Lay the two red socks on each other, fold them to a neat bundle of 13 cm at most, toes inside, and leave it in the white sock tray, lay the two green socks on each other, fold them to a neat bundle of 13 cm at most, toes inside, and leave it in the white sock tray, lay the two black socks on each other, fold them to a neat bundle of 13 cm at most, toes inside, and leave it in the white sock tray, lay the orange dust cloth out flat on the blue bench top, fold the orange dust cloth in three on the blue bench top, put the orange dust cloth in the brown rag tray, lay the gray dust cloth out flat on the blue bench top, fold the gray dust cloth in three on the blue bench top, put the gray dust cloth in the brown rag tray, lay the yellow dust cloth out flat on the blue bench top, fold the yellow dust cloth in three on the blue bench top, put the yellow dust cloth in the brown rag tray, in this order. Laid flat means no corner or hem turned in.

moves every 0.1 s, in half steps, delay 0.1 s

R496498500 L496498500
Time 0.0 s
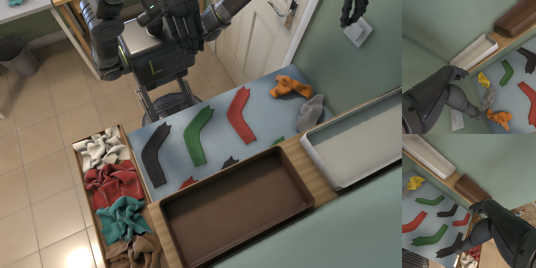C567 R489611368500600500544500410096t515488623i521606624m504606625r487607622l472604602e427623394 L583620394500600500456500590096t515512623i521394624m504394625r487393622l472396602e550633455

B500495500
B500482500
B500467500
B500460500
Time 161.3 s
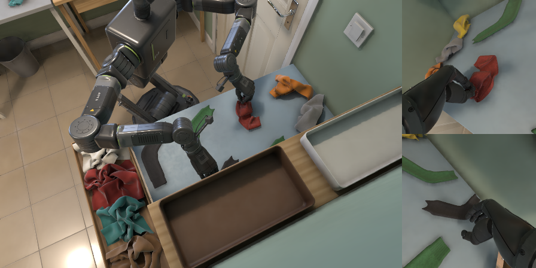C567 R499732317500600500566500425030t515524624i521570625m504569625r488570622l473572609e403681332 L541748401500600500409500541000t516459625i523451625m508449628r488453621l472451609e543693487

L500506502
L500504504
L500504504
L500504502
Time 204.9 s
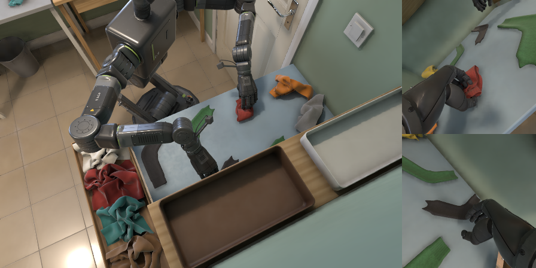C567 R499732317500600500566500425030t515524624i521570625m504569625r488570622l473572609e403681332 L541754401504598480481521596031t516477624i521431626m504429625r488432622l473432609e546707512

Lt500496500i500508499m500505500r500505500l500505500
Lt500495500i500508499m500505500r500505500l500505500
Lt500495500m500505500r500505500l500505500
Lt500495500i500506500m500505500r500505500l500505500
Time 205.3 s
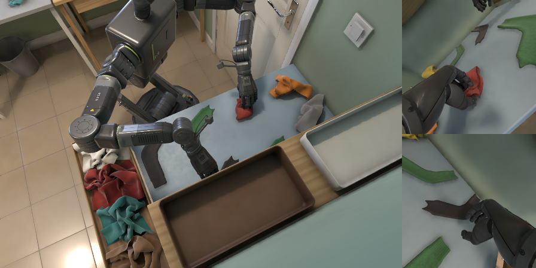C567 R499732317500600500566500425030t515524624i521570625m504569625r488570622l473572609e403681332 L541753401504598480481521596022t515473625i521438626m504433625r488437622l472437609e546707512

Lt500495500i500506500m500505500r500505500l500505500
Lt500494500i499506500m500505500r500505500l500505500
Lt500494500i499508499m500506500r500505500l500505500
Lt500493500i499509499m500506500r500506500l500505500
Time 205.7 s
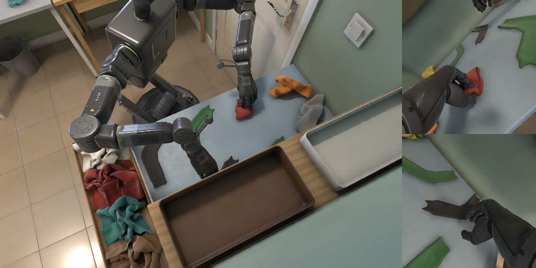C567 R499732317500600500566500425030t515524624i521570625m504569625r488570622l473572609e403681332 L541753401504598480481521596014t515469625i522441627m504437626r488443622l472443609e546707512

L500506504t500492499i500510498m500507499r500506500l500505500
Lt500494499i500506499m500503499
Lt501482495i499512496m500506498r500504499
L500506504t502471489i498517493m500509496l501501500
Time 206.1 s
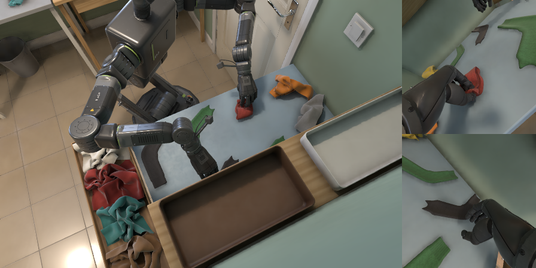C567 R499732317500600500566500425030t515524624i521570625m504569625r488570622l473572609e403681332 L541753401504598479481521596010t515468626i522445627m504441626r487449622l472449609e546707512

Lt503464484i498521491m501511495
Lm501510496r500502500l500501500
hold
hold
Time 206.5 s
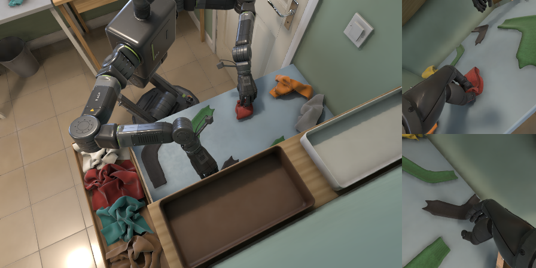C567 R499732317500600500566500425030t515524624i521570625m504569625r488570622l473572609e403681332 L541753401504598480481521596004t515465625i521446627m504444625r487452622l473450609e546707512

L502506502
L502506500500500500500
L500506498498500500500
L500506496
L502504496496500500500
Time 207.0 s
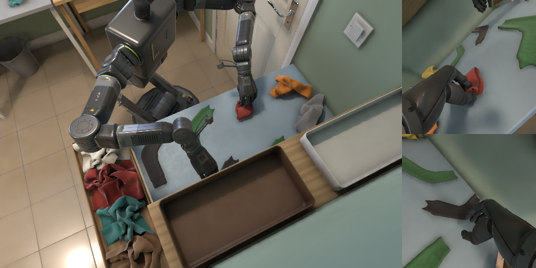C567 R499732317500600500566500425030t515524624i521570625m504569625r488570622l473572609e403681332 L541753400504598479481522596004t516464625i521445627m504445625r487453622l472451609e546708512

L502504496
L502504496496500498500
L501504494494500497500
L501504494494500499500
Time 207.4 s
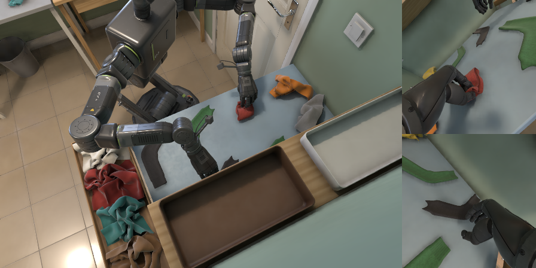C567 R499732317500600500566500425030t515524624i521570625m504569625r488570622l473572609e403681332 L542753399505597476482525595004t516464625i521445627m504445625r487453622l472451609e546709512

L500504496492500499500
L500504496492500499500
L500504498490500499500
L500504498488500499500
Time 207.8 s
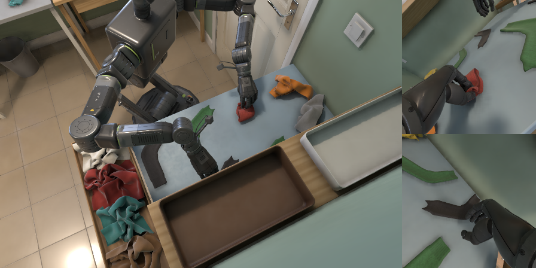C567 R499732317500600500566500425030t515524624i521570625m504569625r488570622l473572609e403681332 L542753398506595471482530594004t516464625i521445627m504445625r487453622l472451609e545712513

L500504496486500497500
L500502496484500496500
L500502498482500496500
L500504500484500498500e492528515
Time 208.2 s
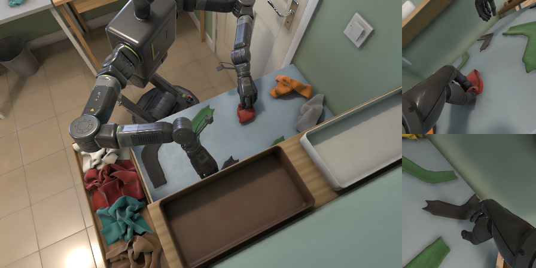C567 R499732317500600500566500425030t515524624i521570625m504569625r488570622l473572609e403681332 L542753396508592462483539590004t516464625i521445627m504444625r487453622l472451609e544717515

L500502500490500499500
hold
hold
hold
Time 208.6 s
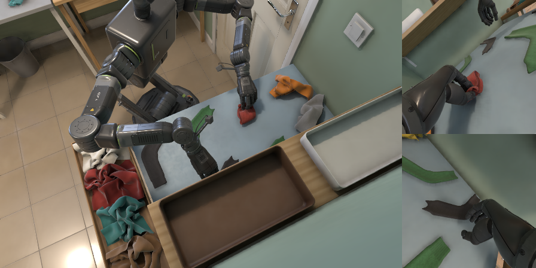C567 R499732317500600500566500425030t515524624i521570625m504569625r488570622l473572609e403681332 L542753396509590456483544588004t516463625i521445627m504444625r487453622l472451609e544719517

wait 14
L500498502
L500492500
L500484498
L500478496
L500472496
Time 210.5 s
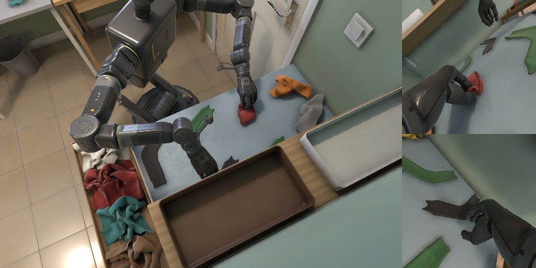C567 R499732317500600500566500425030t515524624i521570625m504569625r488570622l473572609e403681332 L542752395509590457483544588004t516463625i521445627m504444625r487453622l472451609e544717516

L500468496
L500466496
L500464496
L500462496
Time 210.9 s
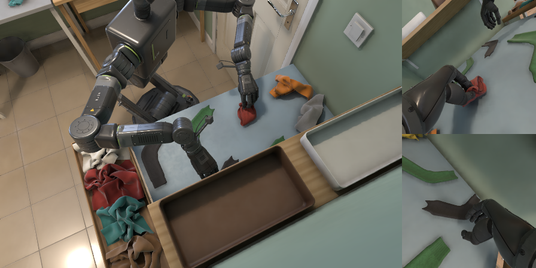C567 R499732317500600500566500425030t515524624i521570625m504569625r488570622l473572609e403681332 L543746394509590456483544588004t516463625i521445627m504444625r487453622l472451609e545714515

L501460494e505472490
L501456492e505470490
L503456492e503472488
L503456494e503472490
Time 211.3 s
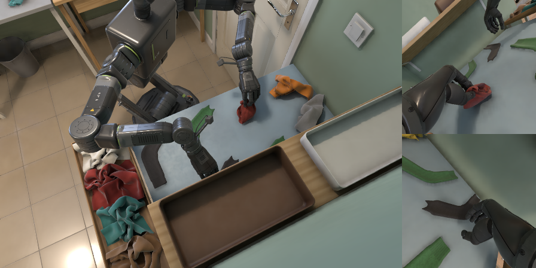C567 R499732317500600500566500425030t515524624i521570625m504569625r488570622l473572609e403681332 L543739393509590456483544588004t516463625i521445627m504444625r487453622l472451609e546710513

L502458496e503474492
L500466496e503478492
L500474498e501484494
L500484500e500492496
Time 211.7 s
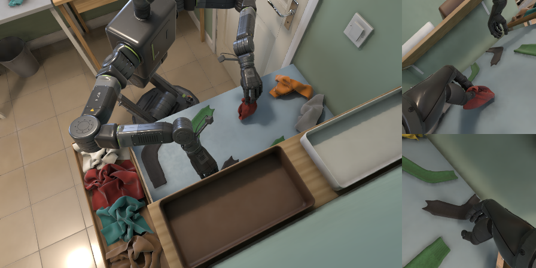C567 R499732317500600500566500425030t515524624i521570625m504569625r488570622l473572609e403681332 L543731391509590456483544588004t516463625i521445627m504444625r487453622l472451609e546704511

Le500498498
L498498502
hold
hold
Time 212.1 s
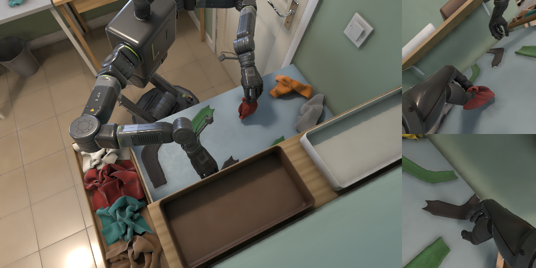C567 R499732317500600500566500425030t515524624i521570625m504569625r488570622l473572609e403681332 L543730391509590456483544588004t516463625i521445627m504444625r487453622l472451609e546703511

hold
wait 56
R498490504 L500490504
R498478504e498498500 L498478504498500498500e494504499
R498464504500500498500e498490500 L498464504e488500499
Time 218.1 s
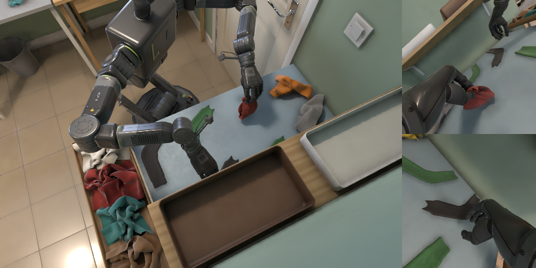C567 R499732317500600500566500425030t515524624i521570625m504569625r488570622l473572609e403681332 L543729391509590456483544588004t516463625i521445627m504444625r487453622l472451609e546703511

R498454502e500480502 L496456502e482488496
R498448504e502470504 L498450502e482476496
R500442504e504466504 L500442502e484470496
R500446502e504466504 L502446504e486468499
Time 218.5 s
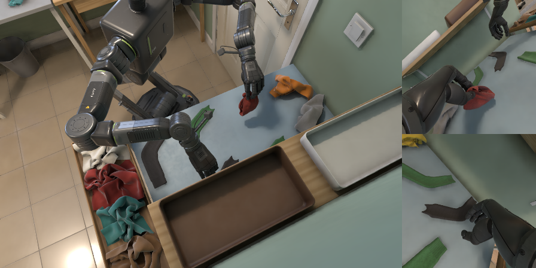C567 R499721317501600500566500425030t515524624i521570625m504569625r488570622l473572609e403676333 L543718391509589456484545588004t516463625i521445627m504444625r487453622l472451609e543699511

R500450502e502466504 L502450504e486468499
R500458502e502464504 L498458502e486468499
R500456504e502462504 L498456502e486468497
R500454504e502462504 L500454502e486466499
